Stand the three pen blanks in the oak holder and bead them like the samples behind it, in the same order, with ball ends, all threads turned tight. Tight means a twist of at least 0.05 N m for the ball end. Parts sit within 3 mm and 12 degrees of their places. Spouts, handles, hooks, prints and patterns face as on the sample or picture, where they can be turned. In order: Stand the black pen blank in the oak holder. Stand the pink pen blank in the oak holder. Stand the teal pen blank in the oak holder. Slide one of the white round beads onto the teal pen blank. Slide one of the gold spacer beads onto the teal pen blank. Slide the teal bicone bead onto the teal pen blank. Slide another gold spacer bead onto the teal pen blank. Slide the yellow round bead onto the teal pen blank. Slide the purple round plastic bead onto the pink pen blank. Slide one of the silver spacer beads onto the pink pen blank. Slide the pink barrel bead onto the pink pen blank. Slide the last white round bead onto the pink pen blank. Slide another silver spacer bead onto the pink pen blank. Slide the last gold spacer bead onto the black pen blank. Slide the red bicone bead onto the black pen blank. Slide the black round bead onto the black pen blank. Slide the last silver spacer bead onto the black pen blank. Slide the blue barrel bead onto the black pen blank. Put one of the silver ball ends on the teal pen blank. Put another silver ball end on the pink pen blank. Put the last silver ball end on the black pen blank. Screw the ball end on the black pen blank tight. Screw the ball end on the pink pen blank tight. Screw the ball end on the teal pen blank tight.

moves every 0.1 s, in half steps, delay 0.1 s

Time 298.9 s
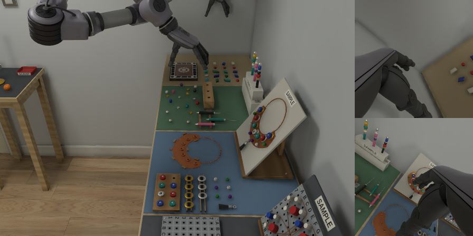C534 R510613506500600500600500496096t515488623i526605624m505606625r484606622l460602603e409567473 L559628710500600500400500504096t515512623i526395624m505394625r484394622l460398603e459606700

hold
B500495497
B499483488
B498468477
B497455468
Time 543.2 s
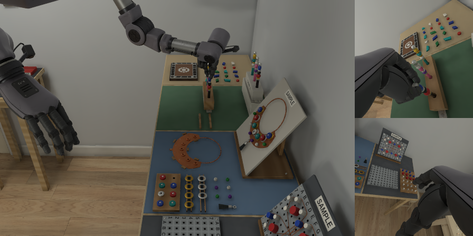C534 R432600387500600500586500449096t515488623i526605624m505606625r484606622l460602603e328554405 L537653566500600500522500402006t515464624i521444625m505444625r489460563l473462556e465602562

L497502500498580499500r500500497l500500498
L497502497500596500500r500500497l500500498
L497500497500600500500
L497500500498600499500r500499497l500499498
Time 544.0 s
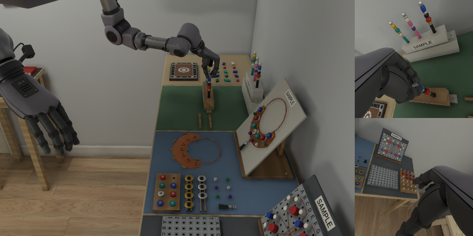C534 R432600387500600500586500449096t515488623i526605624m505606625r484606622l460602603e328554405 L537653566499600500411499454005t515465624i521444625m505444625r488459557l473461552e439609585

L499500502498602499500
L499500502497600500500
L499500502497600500500
L500500503497600500500
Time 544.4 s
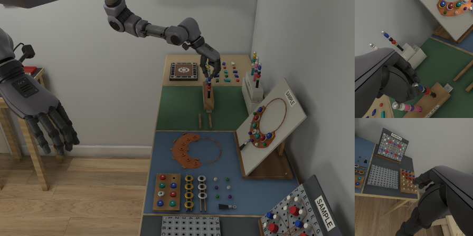C534 R432600387500600501586500449096t515488623i526605624m505606625r484606622l460602603e328554405 L536654566500600501407499536005t515464624i521444625m505444625r488458556l472460551e439602607

L502500504497602500500
L502500504499600502500
L500500503497602503500
L502500501497602503500
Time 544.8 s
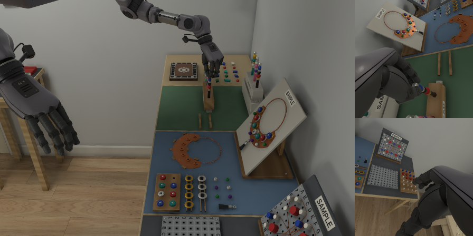C534 R432600387500600500586500449096t515488623i526605624m505606625r484606622l460602603e328554405 L536654567501600501449499586005t515464624i521444625m505444625r488458556l472460551e452592619

L503498503499602502500
L502500501499600502500
L500500500500604503500
L501498498500602503500
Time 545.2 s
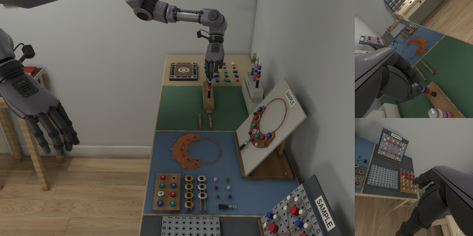C534 R432600387500600500586500449096t515488623i526605624m505606625r484606622l460602603e328554405 L537654567502600500531500595005t515465624i521444625m505444625r488458556l472460551e468591608

L500498497500590503500
L500498497502574504500
L498498499502542504500
L500498500500516503500t500487496r500499500l500499500
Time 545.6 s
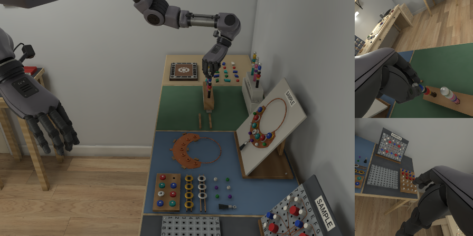C534 R432600387500600500586500449096t515488623i526605624m505606625r484606622l460602603e328554405 L537654567501600499580500560005t515465624i521444625m505444625r488458556l472460551e480590588

hold
L500498500502500501500
Lt500490497i500506498m500505498
Lt500497499i500502499m500502499
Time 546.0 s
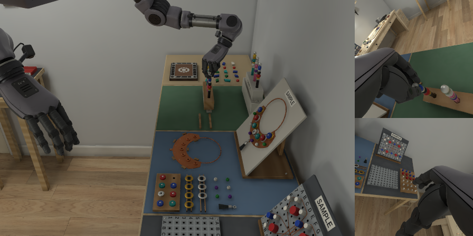C534 R432600387500600500586500449096t515488623i526605624m505606625r484606622l460602603e328554405 L537653567500600499582501557006t514465624i521444625m505444625r488457556l472460551e482589585

L500500500500498500500t501500500i500499500m500499500
L500500500500496500500t500501500
Li500499500m500499500
L500500500500498500500t500501500i500499500m500499500
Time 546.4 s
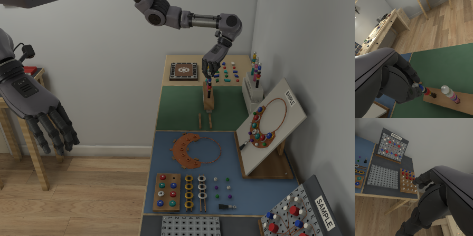C534 R432600387500600500586500449096t515488623i526605624m505606625r484606622l460602603e328554405 L537653567500600499581501559009t515466624i521443625m505442625r488457556l472460551e482590586

L500500500500492500500t500503500i500497500m500497500
L500500500500472500500t500506500i501493500m500493500r500501503l500501502
L499502502500446500500t500505500m500494500r500502506l500501504
L499502502500422500500t500502500r500503507l500501504
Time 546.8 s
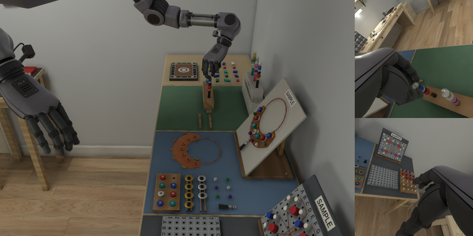C534 R432600387500600500586500449096t515488623i526605624m505606625r484606622l460602603e328554405 L537653567500600500571500571018t515470624i522438625m505437625r488458558l472460552e480590589

L499500502500408500500r500502506l500501505
L497498500500400500500r500501504l500501504
L496500499498398499500l500501504
L497500497498396499500l500501502
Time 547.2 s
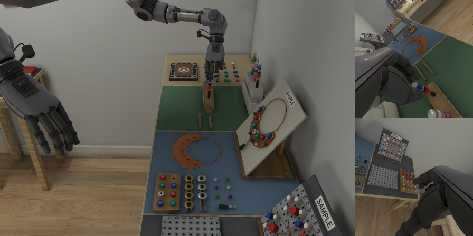C534 R432600387500600501586500449096t515488623i526605624m505606625r484606622l460602603e328554405 L537654567500600501519499598021t515471624i522435625m505435625r489460565l473461557e468591608

L498500499498398499500r500500501
L500500497497398497500
L498500496497400497500
L500498494498398499500
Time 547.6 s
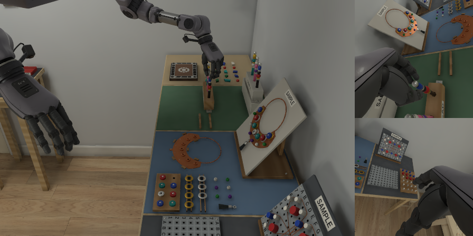C534 R432600387500600500586500449096t515488623i526605624m505606625r484606622l460602603e328554405 L536654567499600500438499578021t515471624i522435625m505435625r489460566l473462559e452592619

L501498496501398498500
L501500496501396498500
L500500497501396498500
L501500498501398498500
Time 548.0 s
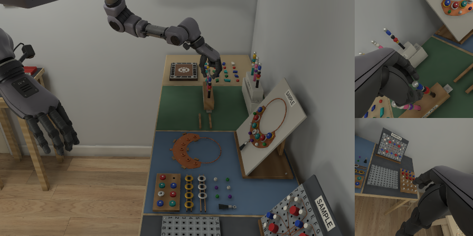C534 R432600387500600500586500449096t515488623i526605624m505606625r484606622l460602603e328554405 L536654566499600499403499523021t515471624i522435625m505435625r489460566l473462559e439602607

L503500500503398500500
L503500497503398500500
L503500497503398500500
L501500498503396500500
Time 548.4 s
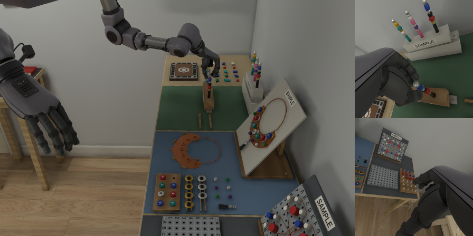C534 R432600387500600500586500449096t515488623i526605624m505606625r484606622l460602603e328554405 L537654566500600498414499450021t515471624i522435625m505435625r489460566l473462559e439609585

L503498500502396501500
L501498498502396501500
L501498498503400503500
L501500498503412503500
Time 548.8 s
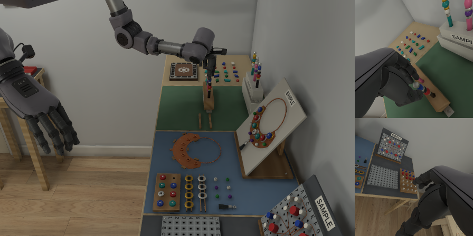C534 R432600387500600500586500449096t515488623i526605624m505606625r484606622l460602603e328554405 L537654566501600499483499402021t515471624i522435625m505435625r489460566l473462559e452607568

L502498501502426501500
L499498502502456501500
L500498500
hold
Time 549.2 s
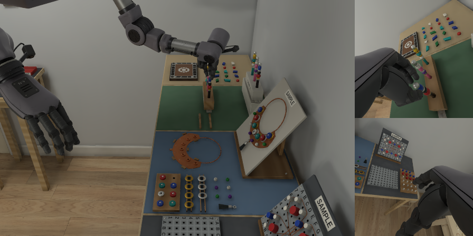C534 R432600387500600500586500449096t515488623i526605624m505606625r484606622l460602603e328554405 L537653566500600500526500403021t515471624i522435625m505435625r489460566l473462559e465602562

hold
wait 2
Lt500496500i500503500m500503500
Lt500495500i500505500m500505500
Lt500495500m500505500
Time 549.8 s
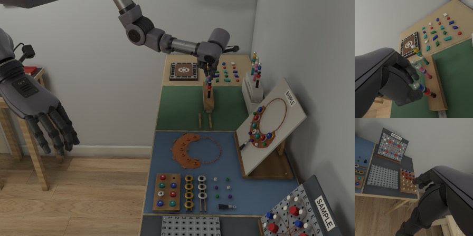C534 R432600387500600500586500449096t515488623i526605624m505606625r484606622l460602603e328554405 L537653566500600500526500403020t515471624i522436625m505436625r489460566l473462559e465602562

Lt500495500i500505500m500505500
Lt500496500i500505500m500505500
Lt500495500i500505500m500505500
Lt500501500i500500499m500505500
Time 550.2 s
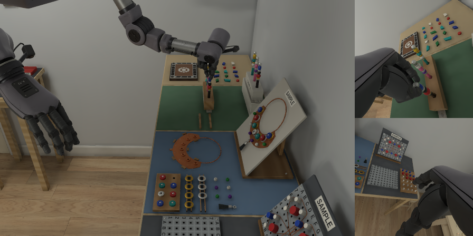C534 R432600387500600500586500449096t515488623i526605624m505606625r484606622l460602603e328554405 L537653566500600500526500403009t515465625i521441626m505442625r489460566l473462559e465602562

Lt501495498i500503499m500501499
Lt502488496i500505498m500503498r500499498l500500499
Lt502487496r500500497l500500497
L500500500500516500500t501489497i500506498m500504498
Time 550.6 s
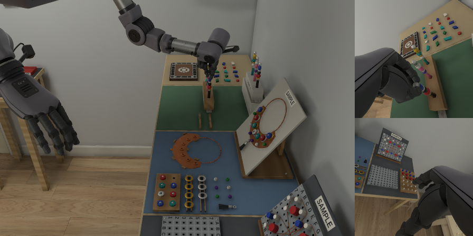C534 R432600387500600500586500449096t515488623i526605624m505606625r484606622l460602603e328554405 L537653566500600500526500403006t515464624i521442625m505444625r489460565l473462558e465602562

L500500500500544500500r500500497
L497502500500570500500i499507498r500500497l500500498
L498502499500590500500t501489497m500505498l500500498
L498500499498600499500t501487496i499508497m500505497r500500497l500500498
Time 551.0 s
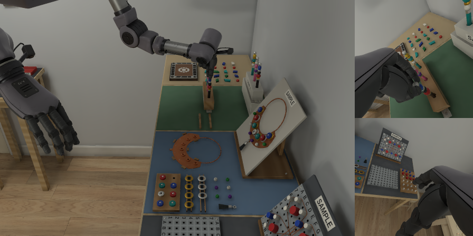C534 R432600387500600500586500449096t515488623i526605624m505606625r484606622l460602603e328554405 L537654566500600500488500401006t515464624i521442626m505444625r489460561l473462555e458605565

L497500500498600499500t501486495m500506497l500499498
L497502500500600500500r500499497l500499498
L497500500498600499500l500499498
L499500502498600499500r500499498l500499498
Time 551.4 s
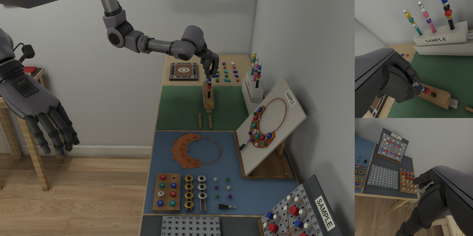C534 R432600387500600500586500449096t515488623i526605624m505606625r484606622l460602603e328554405 L537654566499600500423499436005t514463624i521442625m505444625r488459558l473461553e442610577

L499500502498604499500
L500500500498602499500
L499500502497602500500r500499499l500499499
L499500502497602500500
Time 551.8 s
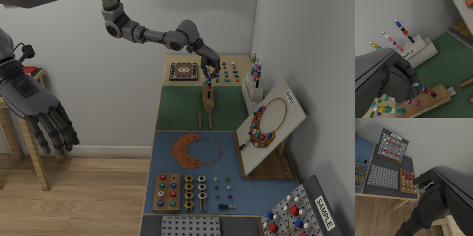C534 R432600387500600501586500449096t515488623i526605624m505606625r484606622l460602603e328554405 L536654566500600501400500508005t514463624i521442625m505444625r488459557l472461551e437606598

L500500503497602500500
L500500503497600500500
L500500503496600502500
L500500503497602503500
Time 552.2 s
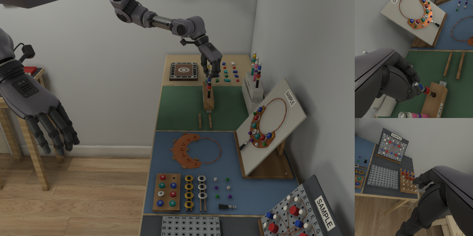C534 R432600387500600500586500449096t515488623i526605624m505606625r484606622l460602603e328554405 L536654567500600501434500575005t514463624i521442625m505444625r488458556l472460550e446595617

L503500503499602502500
L502500501499602502500
L502498501497602503500
L500498500497600503500
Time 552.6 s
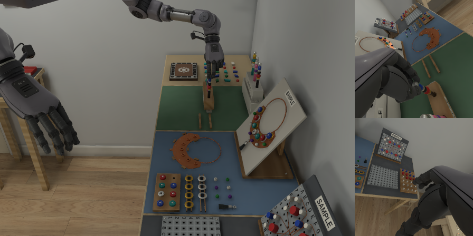C534 R432600387500600500586500449096t515488623i526605624m505606625r484606622l460602603e328554405 L537654567501600501504499600005t514463624i521442625m505444625r488458556l472460550e462590614

L501500498500602503500
L501500498500598503500
L500498497500582503500
L498498499503558503500
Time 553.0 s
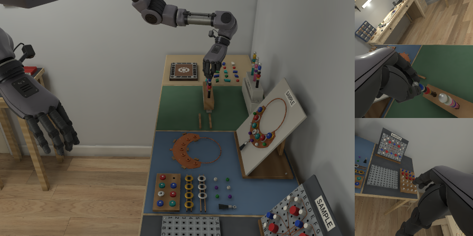C534 R432600387500600500586500449096t515488623i526605624m505606625r484606622l460602603e328554405 L537654567501600499569501572005t514463624i521442625m505444625r488458556l472460550e477591594

L498498499503528503500
hold
hold
hold
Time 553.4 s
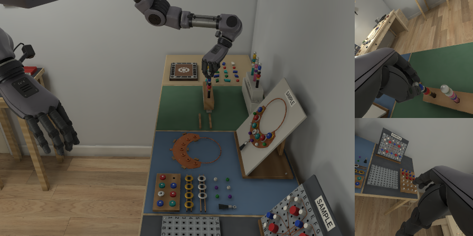C534 R432600387500600500586500449096t515488623i526605624m505606625r484606622l460602603e328554405 L537654567500600500582500557005t514463624i521442625m505444625r488458556l472460550e482590585

L500500500500498500500t501493498i500504499m500503499
L500500500500496500500t500499500i500501500m500501500
Lt500501500i500499500m500499500
L500500500500498500500
L500500500500498500500t500500499i500499500m500499500
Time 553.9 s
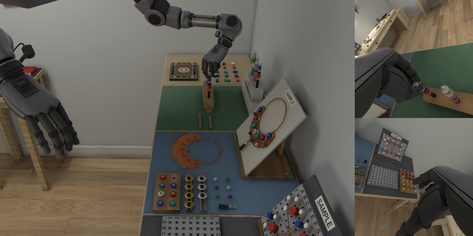C534 R432600387500600500586500449096t515488623i526605624m505606625r484606622l460602603e328554405 L537654567500600500581500559007t514465625i521441626m505443626r488458556l472460550e482590586

L500500500500492500500t500501500i500499500m500499500
L500500500500472500500t500505500i500495500m500494500
L499500502500448500500t500506500i501493499m500492499r500502505l500501504
L499500502500422500500i500495500m500494500r500503506l500501505
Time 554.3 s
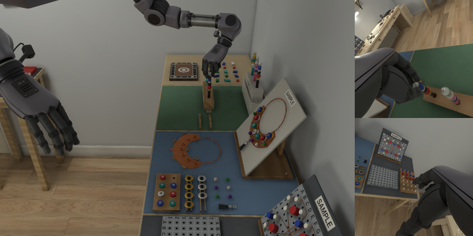C534 R432600387500600500586500449096t515488623i526605624m505606625r484606622l460602603e328554405 L537654567500600500575500566012t514467624i522439626m505441625r488458556l472460550e480590588

L497500500500406500500t501502500i500498500r500502508l500501505
L497500500497398500500l500501504
L498500499497398500500i500501500r500499504l500501504
L498500499498396499500l500501503
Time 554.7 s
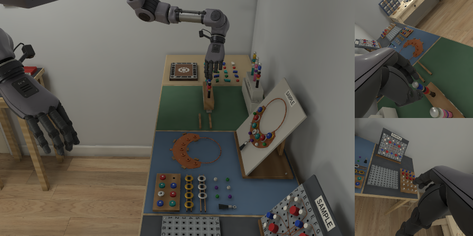C534 R432600387500600501586500449096t515488623i526605624m505606625r484606622l460602603e328554405 L537654567500600501519499598022t515471624i522434625m505435625r489460564l473461556e468591608

L497500497498396499500r500500501l500501502
L497500497498398499500
L498500496500398497500
L500500494500398497500
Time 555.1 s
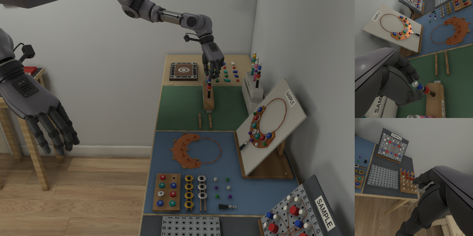C534 R432600387500600501586500449096t515488623i526605624m505606625r484606622l460602603e328554405 L536654567498600501454499589021t515471624i522435625m505435625r489460566l473462559e452592619

L501500496500398497500
L503498497500396497500
L500500497501396498500
L503500497503396500500
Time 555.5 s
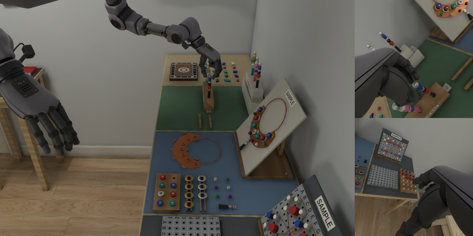C534 R432600387500600500586500449096t515488623i526605624m505606625r484606622l460602603e328554405 L536654566499600499403499524021t515471624i522435625m505435625r489460566l473462559e439602607

L503500497503398500500
L501498498503396500500
L501500498503396500500
L504500498503396500500
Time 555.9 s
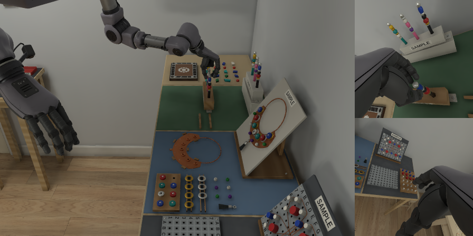C534 R432600387500600500586500449096t515488623i526605624m505606625r484606622l460602603e328554405 L536654566499600499414499450021t515471624i522435625m505435625r489460566l473462559e439609584

L503498500502398501500
L501498498502396501500
L501498498503400503500
L501498498503408503500
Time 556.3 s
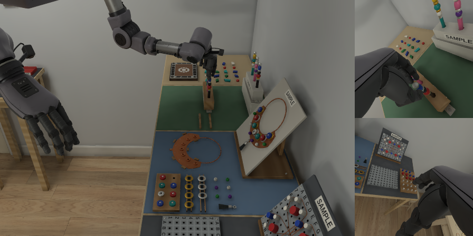C534 R432600387500600500586500449096t515488623i526605624m505606625r484606622l460602603e328554405 L537654566500600498473499404021t515471624i522435625m505435625r489460566l473462559e452607568

L502498501502426501500
L499498502502458501500
hold
hold
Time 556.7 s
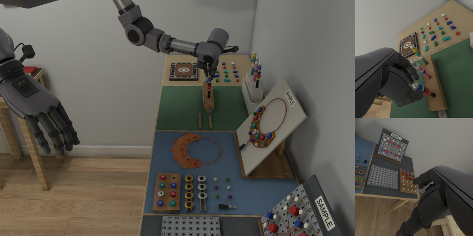C534 R432600387500600500586500449096t515488623i526605624m505606625r484606622l460602603e328554405 L537654566500600500525500403021t515471624i522435625m505435625r489460566l473462559e465602562

hold
L501500498500500500500t500499500i500502500m500502500
Lt500495500i500505500m500505500
Lm500505500
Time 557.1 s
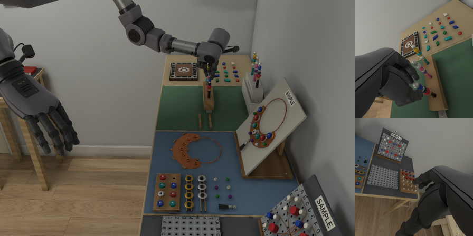C534 R432600387500600500586500449096t515488623i526605624m505606625r484606622l460602603e328554405 L537654566500600500526500403020t515471624i522436625m505436625r489460566l473462559e465602562

Lt500496500i500505500m500505500
Lt500496500i500505500m500505500
Lt500496500i500505500m500505500
Lt500496500i499506500m500506500
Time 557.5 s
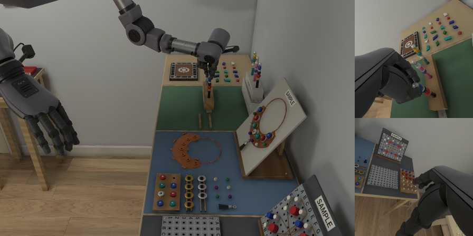C534 R432600387500600500586500449096t515488623i526605624m505606625r484606622l460602603e328554405 L537654566500600500526500403010t515466624i521441626m505441626r489460566l473462559e465602562

Lt500497499i500502499m500502499
Lt501491497i500504498m500503498r500500498l500500499
Lt501485495i500506497m500505496r500500497l500500497
L500500500500504500500t501485495
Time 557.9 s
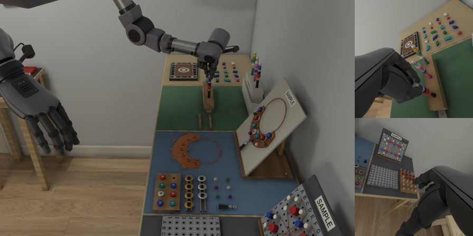C534 R432600387500600500586500449096t515488623i526605624m505606625r484606622l460602603e328554405 L537654566500600500526500403007t515465624i521443625m505443626r489460565l473462559e465602562

L500500500500530500500i499508497m500507497r500500497
L500500500500558500500r500500497l500500498
L497502500500580500500l500500498
L498502499498594499500r500500497l500500498
